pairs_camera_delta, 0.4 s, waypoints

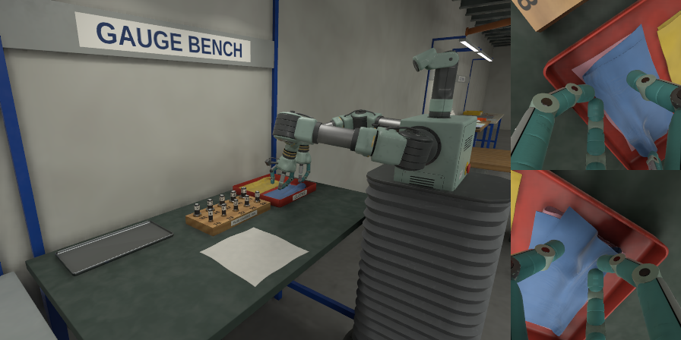R 231 48 1548, -4 95 30, 74 23 -63, 28, tips 0 -45 146, 9 5 147, -9 5 147. L 114 72 1369, -20 88 44, -72 -44 54, 27, tips 0 45 147, 9 -5 147, -9 -5 146. Base. Camera 1372, 0 -97 -26

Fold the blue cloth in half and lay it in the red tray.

R: position x=-5 y=-6 z=+8 rotation rx=-3.6 ry=+1.2 rz=-4.1 grip=-1 thumb thumb_x=+0 thumb_y=+0 thumb_z=+0 index index_x=+0 index_y=+0 index_z=+0 middle middle_x=+0 middle_y=+0 middle_z=+0 | L: position x=-4 y=-13 z=-12 rotation rx=-1.7 ry=+0.4 rz=-1.5 grip=-1 thumb thumb_x=+0 thumb_y=+0 thumb_z=+0 index index_x=+0 index_y=+0 index_z=+0 middle middle_x=+1 middle_y=+0 middle_z=+0 | base forward=+0 left=+0 turn_left=+0.0
